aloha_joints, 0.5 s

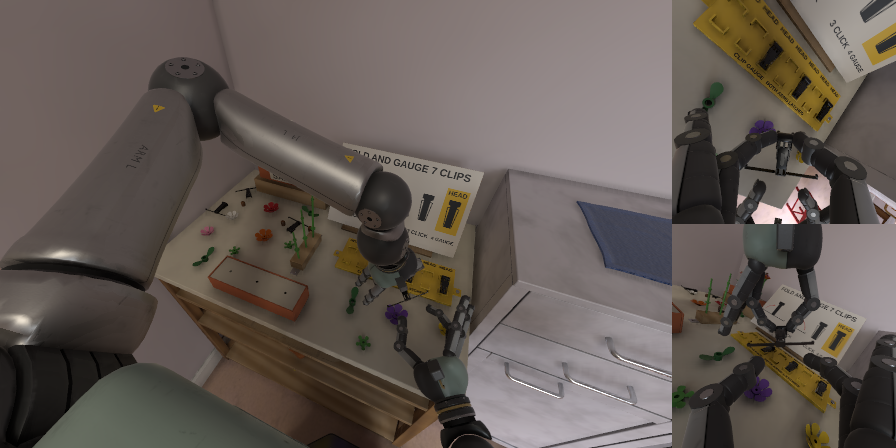R joints 34 44 -112 126 70 -11 82, 432 -25 892, 84 54 2, 46 -75 48, 44, tips 0 -31 145, 23 101 131, 0 30 147, -23 103 129. L joints 107 24 -110 124 -65 -19 -45, 498 35 915, 41 -15 -90, 53 -76 37, 15, tips 0 19 144, 23 -88 140, 0 -15 146, -23 -87 141. Torso joints 687. Base. Head 23 44. Camera 130 31 1417, 66 28 -70, 39 -92 0
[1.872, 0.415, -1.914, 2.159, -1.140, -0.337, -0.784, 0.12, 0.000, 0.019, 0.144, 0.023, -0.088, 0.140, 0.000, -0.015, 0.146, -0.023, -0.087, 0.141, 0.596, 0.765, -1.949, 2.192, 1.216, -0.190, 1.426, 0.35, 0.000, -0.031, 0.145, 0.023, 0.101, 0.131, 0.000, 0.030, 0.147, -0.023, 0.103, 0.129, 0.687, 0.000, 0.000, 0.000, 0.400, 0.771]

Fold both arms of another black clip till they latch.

[1.864, 0.400, -1.920, 2.159, -1.139, -0.357, -0.792, 0.01, 0.000, 0.009, 0.141, 0.023, -0.089, 0.140, 0.000, 0.001, 0.140, -0.023, -0.082, 0.144, 0.597, 0.766, -1.949, 2.192, 1.215, -0.190, 1.427, 0.35, 0.000, -0.032, 0.145, 0.023, 0.103, 0.129, 0.000, 0.030, 0.147, -0.023, 0.102, 0.129, 0.687, 0.000, 0.000, 0.000, 0.400, 0.771]
